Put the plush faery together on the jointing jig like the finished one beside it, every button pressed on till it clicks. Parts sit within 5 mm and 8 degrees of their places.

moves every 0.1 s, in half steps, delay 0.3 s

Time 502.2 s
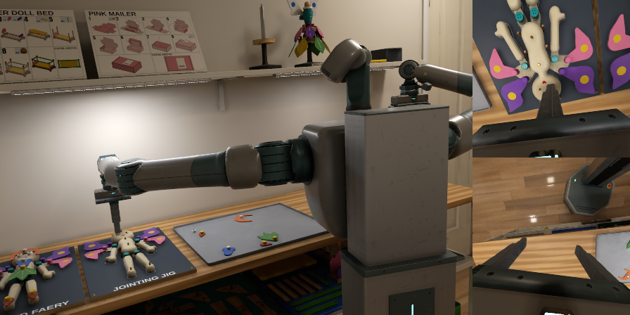C510 R667559624500600500402500480128e734523583 L380625610500600501407500464000e423556537

hold
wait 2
L501508497
L506492498
L530476507
L566466517500498500500
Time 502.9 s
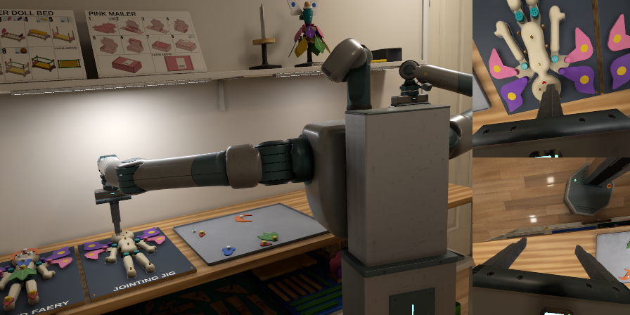C510 R667559624500600500402500480128e734523583 L380625610499600501407500464000e423555537

L606466527
L634478535500496500527e497494492
L649490539e501498502
L654498543501496497500e504502514
L657500544e508508531
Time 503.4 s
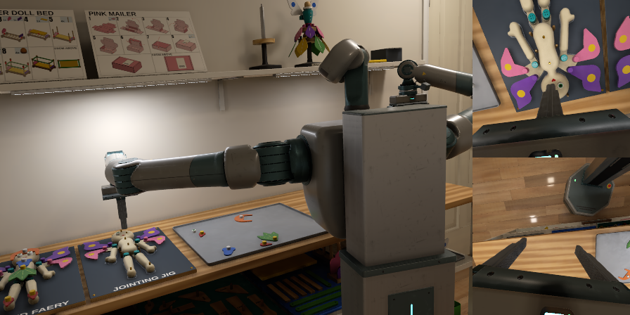C510 R666559625500600500402500480128e734523583 L389622613499600500407499464000e422554535

L657500544501496497500e512510540
L659498543e516508554
L657502544499496498500e520508561
L642514539
L622530533
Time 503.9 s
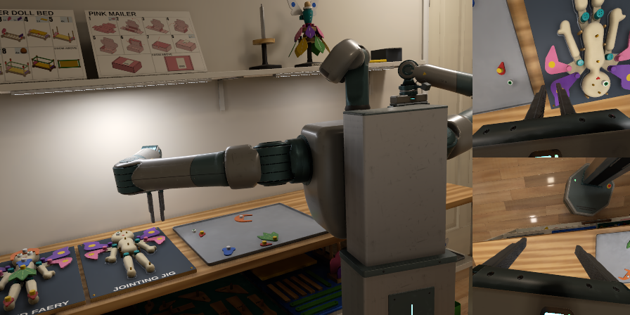C510 R667559625500600500402500480128e734523583 L421621622499600500408499461027e423555537

L581546522
L541552509
L513538501
L503520498
hold
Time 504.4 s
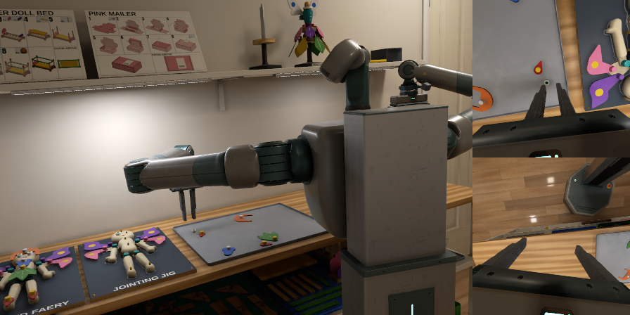C510 R667559625500600500402500480128e734523583 L449625630499600499408499460027e427558548

hold
hold
hold
hold
hold
hold
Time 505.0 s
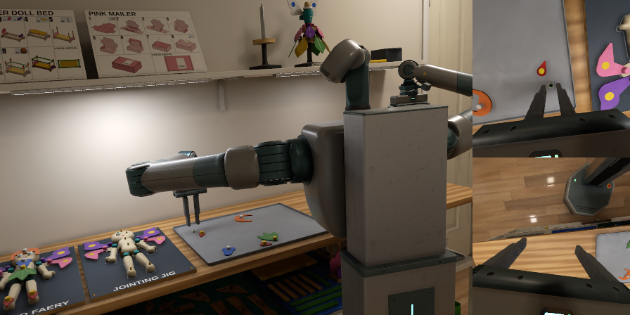C510 R667559625500600500402500480128e734523583 L451630631500600500408500460027e428560549

L499498498
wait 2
L501514497
L502528499
L502540499
L502540499
L501528497
hold
L499502498
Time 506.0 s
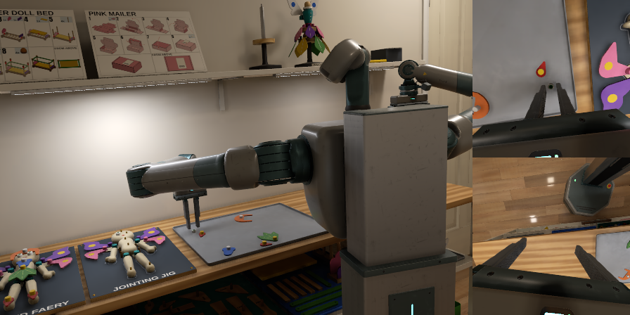C510 R667559625500600500402500480128e734523583 L451634631500600499408500460027e428562549

L500498500502498499473
hold
hold
hold
L501498497
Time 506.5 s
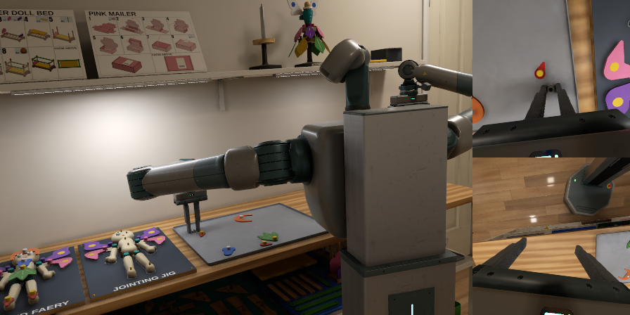C510 R667559625500600500402500480128e734523583 L451638631500600500408500460016e428563549

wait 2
L501480497
L499458498
L494424499
L484406494500498500500e494462499
L447414484500482500500e488460482
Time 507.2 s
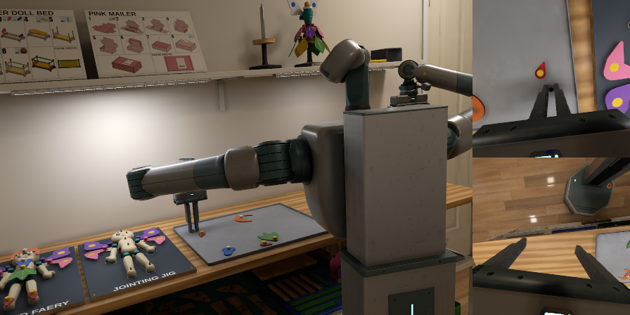C510 R667559625500600500402500480128e734523583 L451636631500600500409500459016e428563548

L406438473498466501500
L375466464498452501500
L361484461500444500500
L357496459500442500500
L356498457501442502500
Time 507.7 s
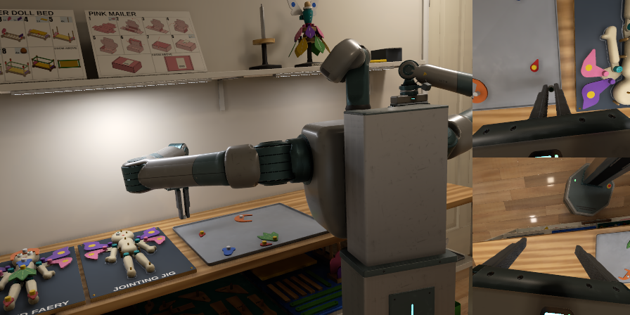C510 R667559625500600500402500480128e734523583 L440621628500600500414500448016e426556545

L357498459501442502500
L357498459499442503500e496490491
L365498464499444503500
L376498466499450503500
L401498471501460502500
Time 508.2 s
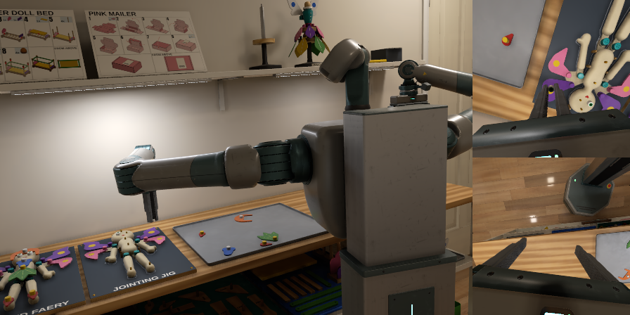C510 R667559625500600500402500480128e734523583 L409620620501600500444501417016e423555536

L429498479501470502500
L459498488
L482498495499492503500
hold
hold
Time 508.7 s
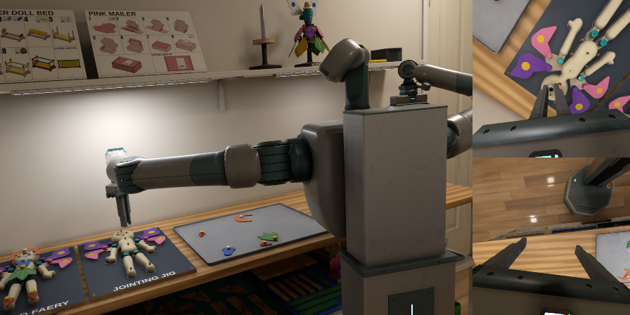C510 R667559625500600500402500480128e734523583 L387620614501600500473500404016e423554537

hold
hold
hold
L502496499
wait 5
L508502497
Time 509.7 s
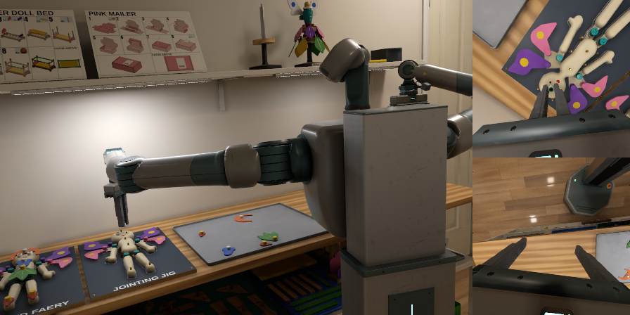C510 R667559625500600500402500480128e734523583 L385620614500600500474500403016e423554538

L515508497
L514512496
L511516498
L506516498
L504516500
L503514498
L502512499
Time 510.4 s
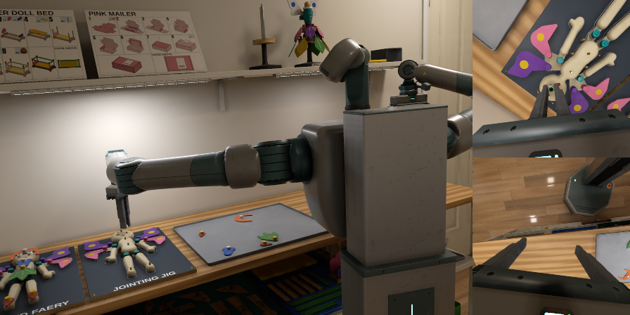C510 R667559625500600500402500480128e734523583 L387622614500600500474500403016e423555537

L502510499
L502508499
L502508499
L502506499
hold
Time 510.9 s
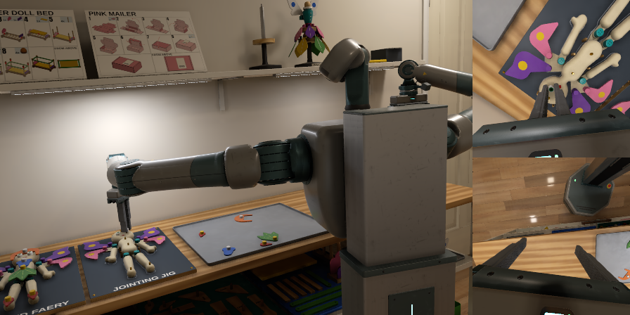C510 R667559625500600500402500480128e734523583 L387625614500600500474500403016e423556537

L501500497
hold
hold
hold
L502498499500500500510
L502498499500500500506
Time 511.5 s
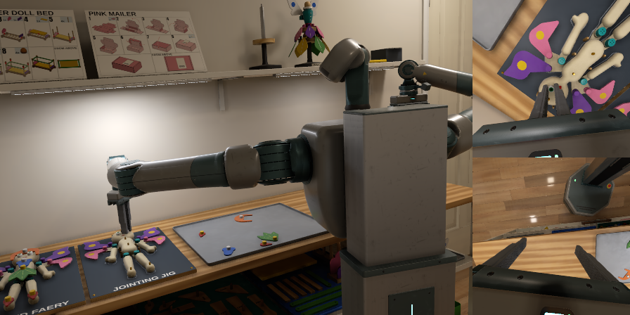C510 R667559625500600500402500480128e734523583 L387627614500600500474500403016e423557537

hold
hold
hold
L501486497
L501476497
L502476499
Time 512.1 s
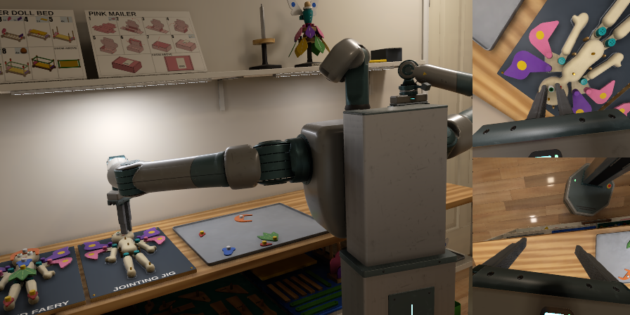C510 R667559625500600500402500480128e734523583 L387627614500600500474500403022e423557537

L502482499
hold
L502496499
hold
L502500499500500500478
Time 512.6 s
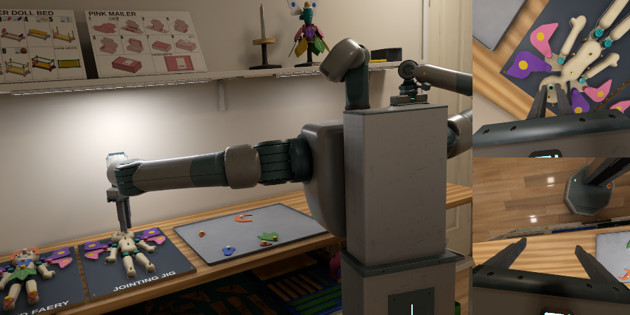C510 R667559625500600500402500480128e734522583 L387624614500600500474500403022e423556537

hold
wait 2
L501500497
L501506497
L502514499
L502520499
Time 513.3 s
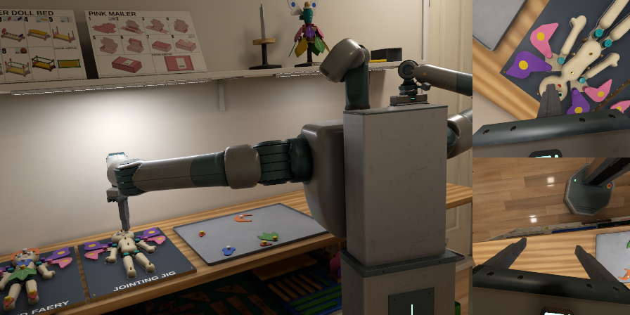C510 R667559625500600500402500480128e734523583 L387624614500600500474500403000e423556537

L502524499
L502528499500500500500
hold
hold
hold
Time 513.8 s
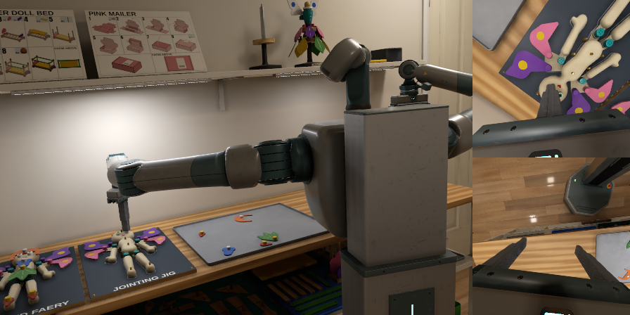C510 R667559624500600500402500480128e734522583 L387625614500600500475500403000e423556537

L501510497
L506492498
L528476510e499488503
L560466523e499486503
L595466536e501488509
L621478548500500500526e506496520
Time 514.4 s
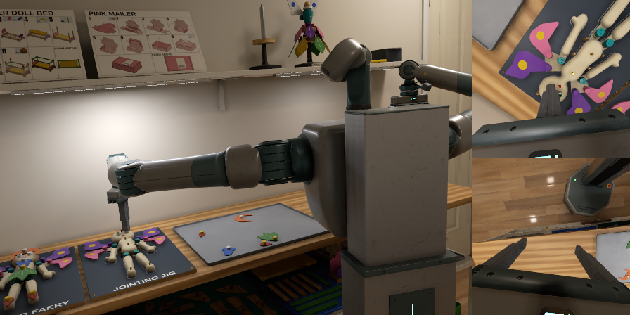C510 R667559625500600500402500480128e734523583 L387625614500600500475500403000e423556537

L636490555e510502530
L641496559
L641500559
L642498561502498499500
L642498558
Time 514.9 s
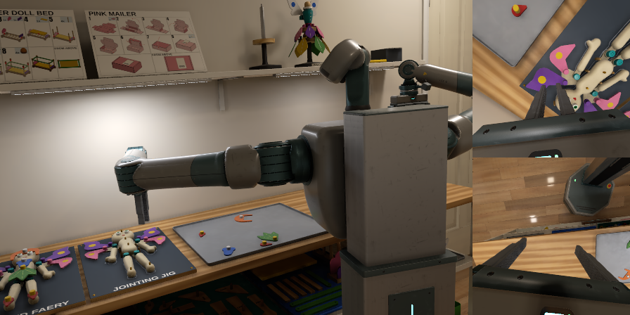C510 R667559624500600500402500480128e734523583 L407620622499600500475500403026e424555539

L642498558e531508573
L641498559e536506577
L642498561e542504583
L642498561499500498500
L642498561
